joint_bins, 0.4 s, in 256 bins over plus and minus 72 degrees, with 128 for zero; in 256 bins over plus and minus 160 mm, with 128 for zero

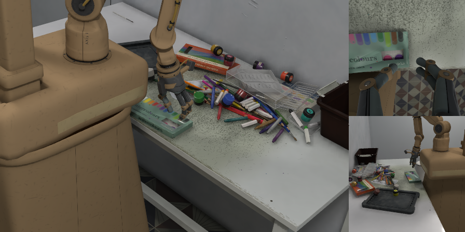R joints 49 48 141 -4 -26 53, 226 -167 75, 20 -12 -97, 7 -99 14, 32, tips 0 -24 122, 10 22 123, -10 22 123. Torso joints 517. Camera -693 -988 876, 62 56 -55, 70 -71 8

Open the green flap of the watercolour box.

124 145 119 134 120 130 76 128 128 128 128 128 128 128 128 128 128
